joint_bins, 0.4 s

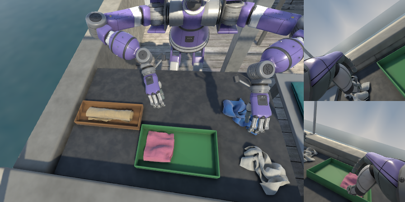R joints 139 62 -119 132 31 -44 100, 514 -115 998, 26 36 -89, 95 7 31, 40, tips 15 19 124, 21 74 125, 4 74 125, -12 75 122. L joints 126 65 -103 116 36 -55 75, 599 256 993, 34 0 -94, -94 -6 -34, 37, tips 15 -21 124, 21 -73 125, 4 -73 125, -13 -73 121. Torso joints 398. Base. Camera 908 -39 1647, -51 -17 -85, -14 98 -11

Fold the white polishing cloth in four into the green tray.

128 128 128 128 128 128 128 107 128 128 128 128 128 128 128 128 128 128 128 128 117 99 117 107 111 100 114 70 128 124 128 128 131 128 128 129 128 128 133 128 128 128 128 128
